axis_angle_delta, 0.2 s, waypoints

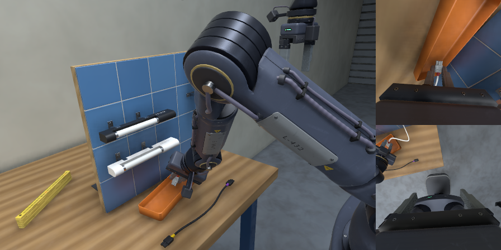R 376 -34 355, 0 0 -100, 0 -100 0, 110. L 581 252 37, 70 -6 -71, 58 63 52, 17. Camera 40 627 469, 73 -58 -36, -64 -77 -5

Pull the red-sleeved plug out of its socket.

right position: 0.0 0.0 0.0; rotation: 0.50 -0.87 -0.02 0.1
left position: 0.0 0.0 -0.4; rotation: -0.54 0.84 0.00 1.6; gripper: 0.0
